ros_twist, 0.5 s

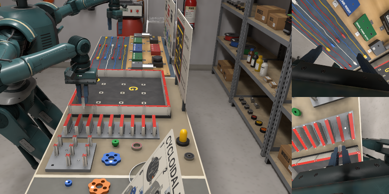R 327 -331 955, 0 0 -100, -100 1 0, 11. L 386 438 1037, 0 0 -100, 57 -82 0, 110. Base. Camera 532 -1289 1448, 3 89 -45, 100 -2 3

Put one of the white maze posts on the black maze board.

right_twist: {linear: {x: 0.046, y: 0.229, z: -0.006}, angular: {x: 0.00, y: 0.00, z: 0.00}}
right_gripper: {position: 0.000}
left_twist: {linear: {x: 0.000, y: 0.000, z: 0.000}, angular: {x: 0.00, y: 0.00, z: 0.00}}
left_gripper: {position: 0.110}
cmd_vel: {linear: {x: 0.000, y: 0.000}, angular: {z: 0.000}}
